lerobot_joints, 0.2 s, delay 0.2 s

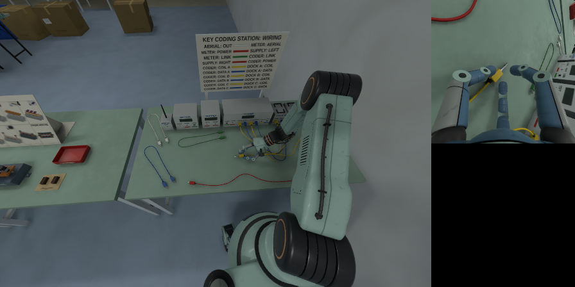R joints 28 56 103 56 58 -104, 416 -42 37, 4 74 -67, 88 29 37, 30, tips 0 -23 146, 20 11 146, -20 11 147. Torso joints 307. Base. Head -11 56. Camera 39 196 767, 54 -11 -83, -19 -98 0
{"j1.pos": 27.7, "j2.pos": 55.7, "j3.pos": 103.2, "j4.pos": 55.8, "j5.pos": 58.1, "j6.pos": -103.6, "grip.pos": 21, "thumb_x.pos": 0.0, "thumb_y.pos": -22.9, "thumb_z.pos": 146.0, "index_x.pos": 19.6, "index_y.pos": 11.2, "index_z.pos": 146.5, "middle_x.pos": -20.3, "middle_y.pos": 11.4, "middle_z.pos": 146.8, "t1.pos": 307.3, "forward.pos": 0.0, "left.pos": 0.0, "turn_left.pos": 0.0, "pan.pos": -11.2, "tilt.pos": 56.3}

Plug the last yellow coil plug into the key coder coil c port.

{"j1.pos": 27.5, "j2.pos": 58.4, "j3.pos": 101.5, "j4.pos": 56.2, "j5.pos": 57.6, "j6.pos": -104.4, "grip.pos": 21, "thumb_x.pos": 0.0, "thumb_y.pos": -23.0, "thumb_z.pos": 146.0, "index_x.pos": 19.9, "index_y.pos": 11.0, "index_z.pos": 146.2, "middle_x.pos": -20.3, "middle_y.pos": 11.3, "middle_z.pos": 146.8, "t1.pos": 307.3, "forward.pos": 0.1, "left.pos": 0.0, "turn_left.pos": 0.0, "pan.pos": -11.2, "tilt.pos": 56.3}
